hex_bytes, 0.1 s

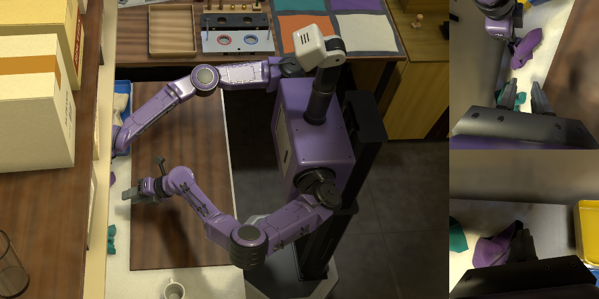R -390 1514 962, -65 71 -27, -38 0 93, 2. L -211 1471 869, -79 61 8, 62 77 15, 31. Base. Camera 1540, 5 81 59, 100 -6 0

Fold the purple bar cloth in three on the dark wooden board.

8148037908258367C4F647D97FC7CC7CC87A7A3A43800800800
